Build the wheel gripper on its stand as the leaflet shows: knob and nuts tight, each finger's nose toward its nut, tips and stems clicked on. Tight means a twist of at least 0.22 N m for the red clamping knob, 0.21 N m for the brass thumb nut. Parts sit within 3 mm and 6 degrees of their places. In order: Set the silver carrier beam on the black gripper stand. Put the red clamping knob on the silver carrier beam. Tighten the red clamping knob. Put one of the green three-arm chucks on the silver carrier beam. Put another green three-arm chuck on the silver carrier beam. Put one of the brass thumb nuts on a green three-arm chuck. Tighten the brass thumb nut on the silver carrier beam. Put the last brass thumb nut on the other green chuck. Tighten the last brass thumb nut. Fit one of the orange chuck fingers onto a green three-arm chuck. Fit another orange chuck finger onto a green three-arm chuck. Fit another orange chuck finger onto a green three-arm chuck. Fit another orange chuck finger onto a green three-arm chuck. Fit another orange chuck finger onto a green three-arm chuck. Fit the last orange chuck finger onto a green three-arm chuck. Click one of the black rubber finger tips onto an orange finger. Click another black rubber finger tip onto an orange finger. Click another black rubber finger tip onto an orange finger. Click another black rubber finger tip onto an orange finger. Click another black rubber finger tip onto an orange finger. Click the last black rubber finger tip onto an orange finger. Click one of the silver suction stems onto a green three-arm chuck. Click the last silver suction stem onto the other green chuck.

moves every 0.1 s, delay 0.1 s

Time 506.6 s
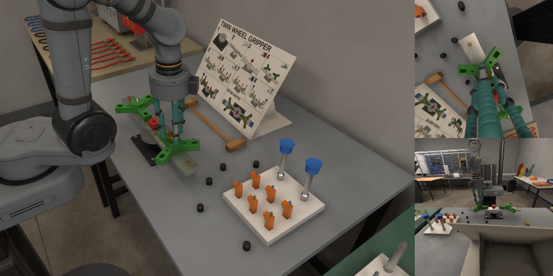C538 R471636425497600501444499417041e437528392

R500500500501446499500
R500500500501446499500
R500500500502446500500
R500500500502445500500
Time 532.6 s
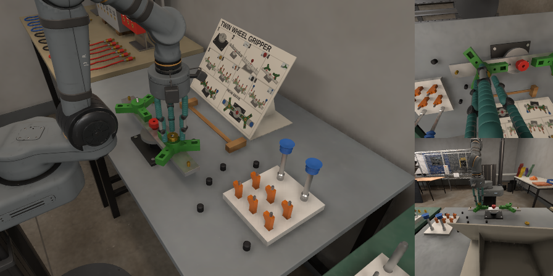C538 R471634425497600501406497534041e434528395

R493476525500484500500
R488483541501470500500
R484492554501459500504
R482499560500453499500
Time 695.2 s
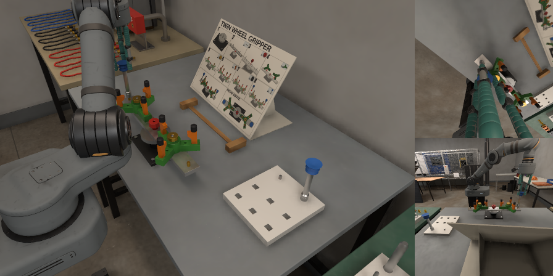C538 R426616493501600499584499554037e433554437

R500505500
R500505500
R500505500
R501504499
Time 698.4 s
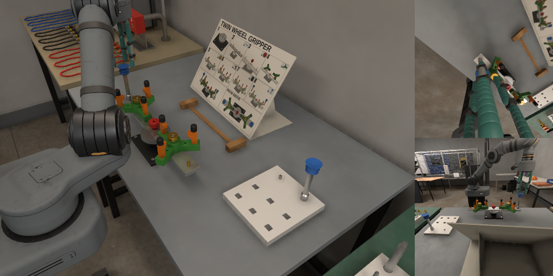C538 R428611492501600500584499554052e434551435

R543495468
R547498464
R548501462500500501500
R549502462
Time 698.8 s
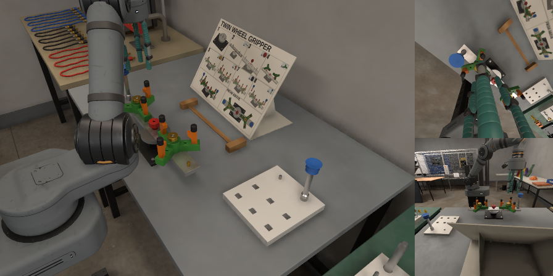C538 R445608479502600500584499554058e446545421

R549503461e528493463
R549504462
R549505462
R549504462
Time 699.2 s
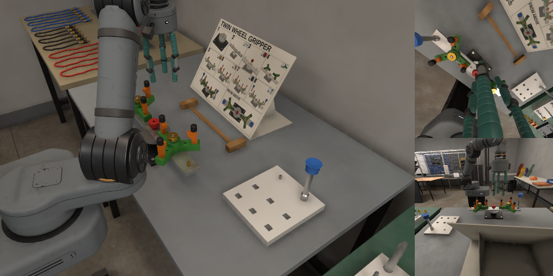C538 R467610462501600500584499554058e458541404

R549504462
R549504462
R549504462
R549504462
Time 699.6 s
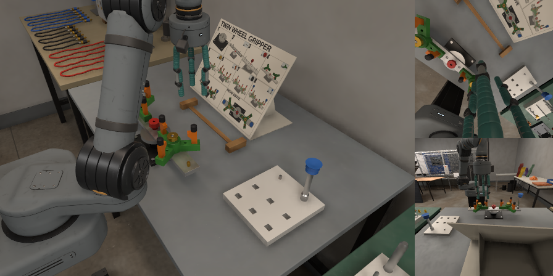C538 R488612445500600500584500555058e467538390

R549505462
R549505462
R549504462
R549504463
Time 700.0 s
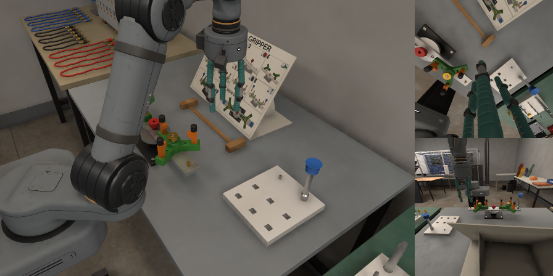C538 R509614429500600500584500555058e475538381

R549504463e525510485
R550505462
R550505461
R549506463
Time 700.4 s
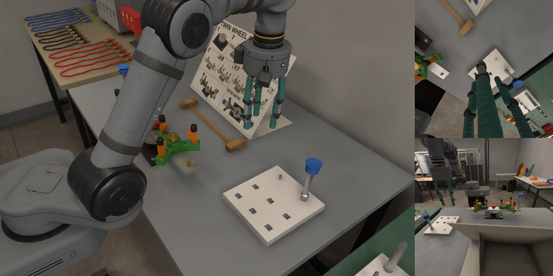C538 R531616412500600500584500555058e486542374

R547508464
R544509466
R538511471
R528512479
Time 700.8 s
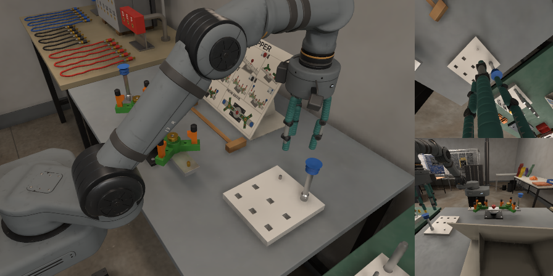C538 R551619396499600500584500554058e499549370

R515511490
R506508497
R502504499
hold
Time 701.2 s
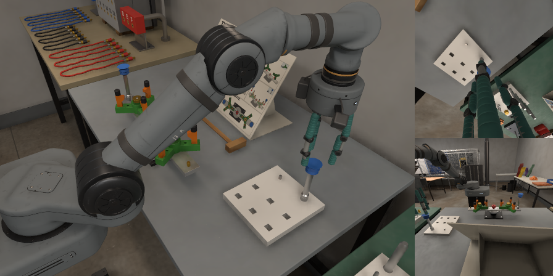C538 R559624390500600500584500554058e505554368

hold
hold
hold
R500504501
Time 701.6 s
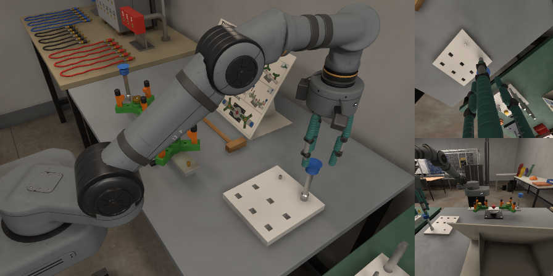C538 R560624390500600500584500554058e505553368

R500508500
R500514500
R499517500
R500514500500499500500
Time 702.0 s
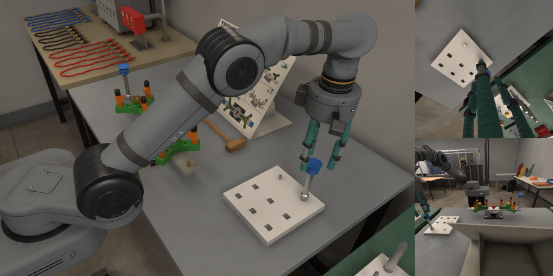C538 R560629390500600500584500554058e505554367

R500509500500499500467
R500504500500500500500
hold
hold
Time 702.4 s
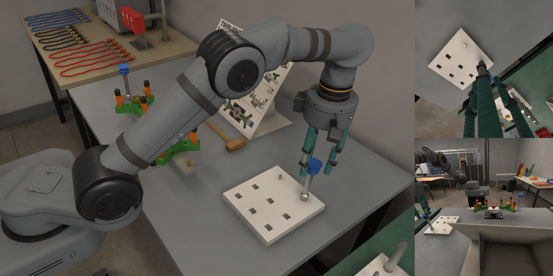C538 R560632390500600500584500555048e505555367

hold
hold
hold
hold
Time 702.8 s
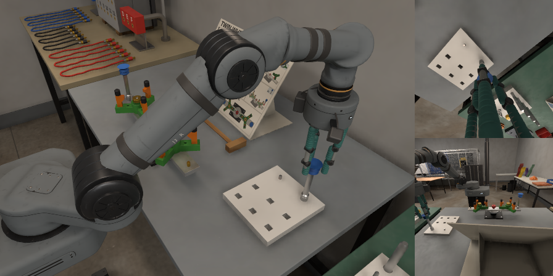C538 R560632390500600500584500555038e505555367

R500499500
R500494500
R499488500
R494482501e496496500
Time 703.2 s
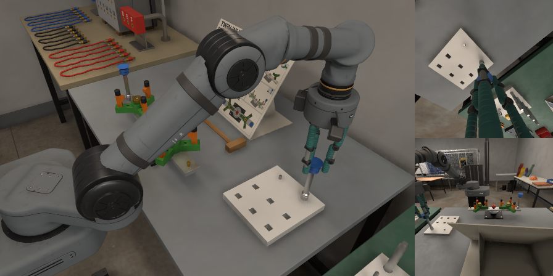C538 R560630390500600500584500555038e505555367

R487479504
R473479507
R458481510
R446482512
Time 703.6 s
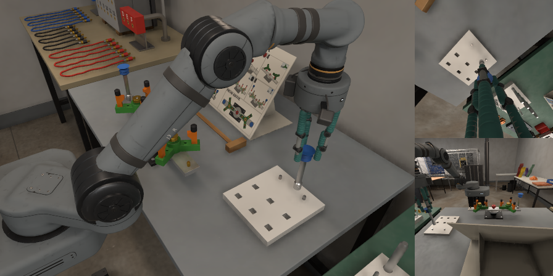C538 R551622392501600500584499555038e499549366

R440484513
R438487514
R438489514
R437490514
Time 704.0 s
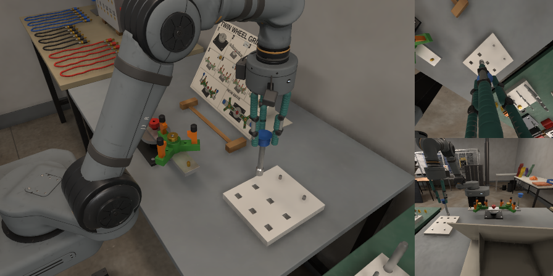C538 R525615398502600500584498555038e480537362

R437491514
R438493514500500502500
R440495514
R448498512
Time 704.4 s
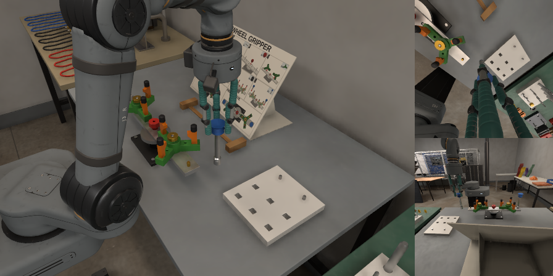C538 R498611404502600500584499555038e464530357

R459502510
R475506507
R489508504
R496506501
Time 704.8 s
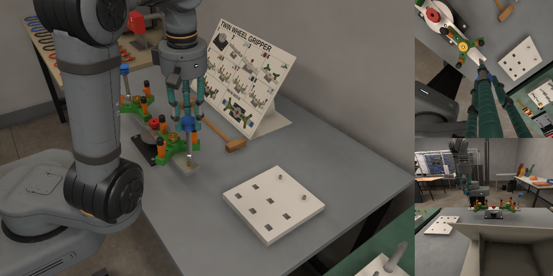C538 R483613407501600499584500555038e458529355

R499502500
hold
hold
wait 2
R500501501
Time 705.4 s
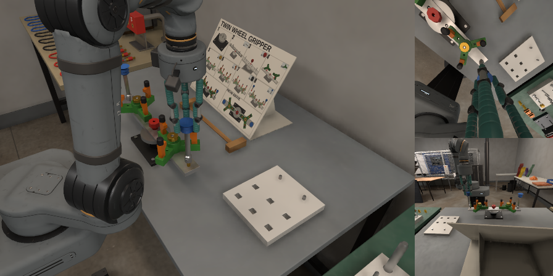C538 R483614407500600500584500555038e458529355

R500502502
R500503501
R500504500
R500505500
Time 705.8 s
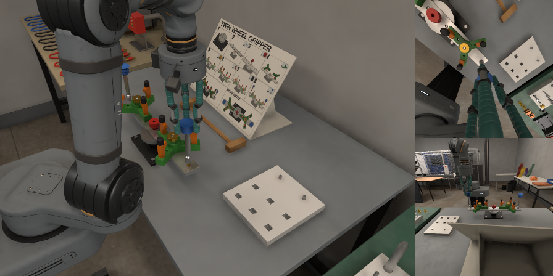C538 R483615408500600499584500555038e458529356

R500505500
R500504500
R500504500
R500505500
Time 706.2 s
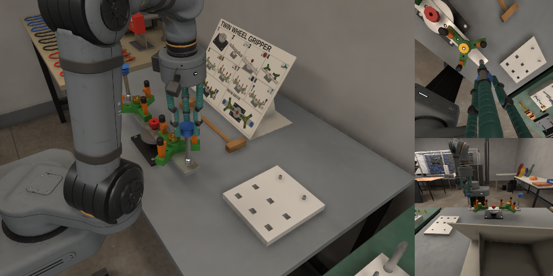C538 R483617408500600500584500555038e458529356

R500505500
R500504500
R501505500
R501506500
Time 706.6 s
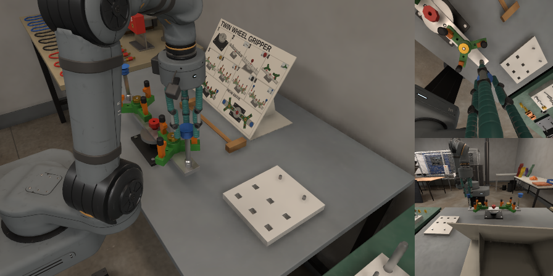C538 R483618408500600500584500555038e458529357

R501507500
R501500501
hold
R501500500
hold
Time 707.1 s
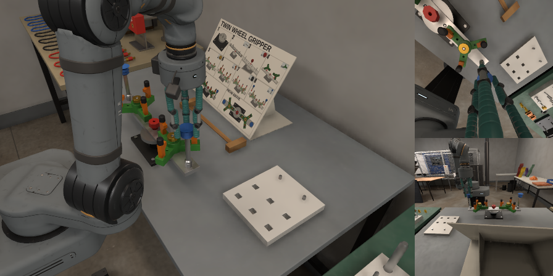C538 R483618408500600500584500555038e458529356

hold
hold
hold
hold
R501499500
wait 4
R501499500500500501515
R501499500500500501514
hold
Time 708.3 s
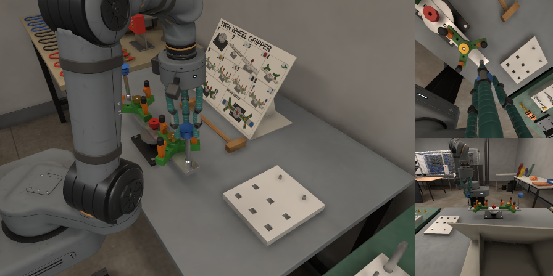C538 R483618408500600500584500555038e458529356

hold
hold
hold
R500498500
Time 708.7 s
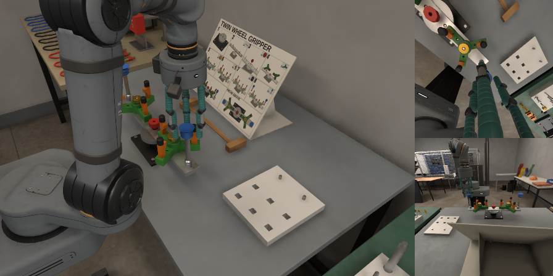C538 R483618408500600500584501555052e458529357

R500493500
R500485500
R498475498
R491471494
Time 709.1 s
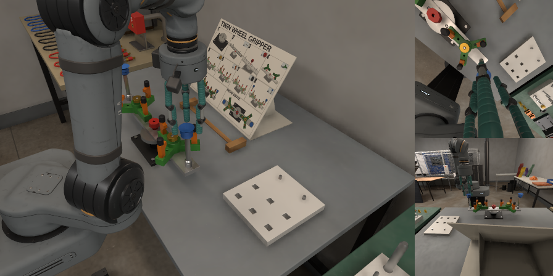C538 R483613408499600500584501555052e458529356

R481474488
R474479483
R473484482
R477490484
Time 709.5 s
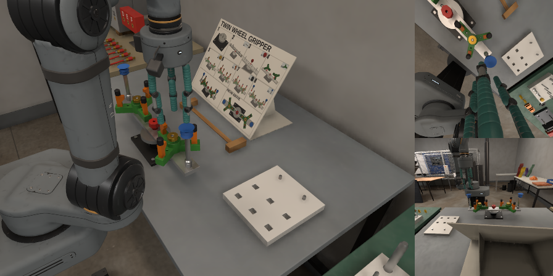C538 R475602402500600500584500555052e454528348

R484494490
R491497495
R496499498
hold
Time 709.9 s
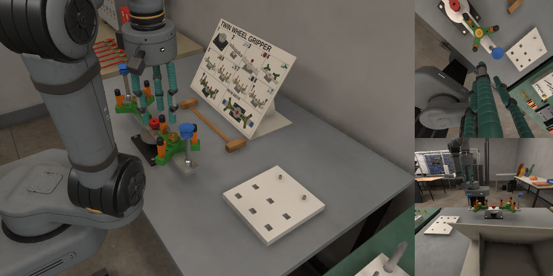C538 R469600398500600500584500555052e451528342

hold
hold
hold
hold
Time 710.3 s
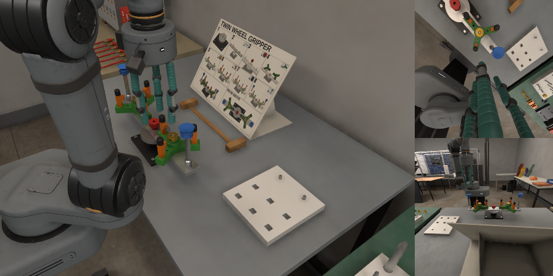C538 R469600398500600500584501555052e451528342

hold
hold
hold
hold
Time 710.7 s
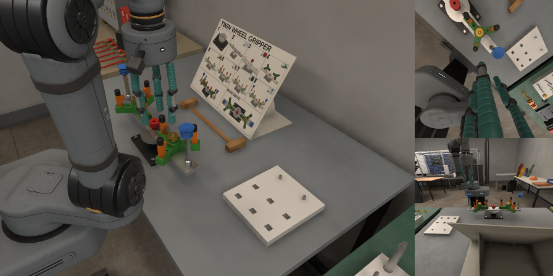C538 R469600398500600500584501555052e451528342

done
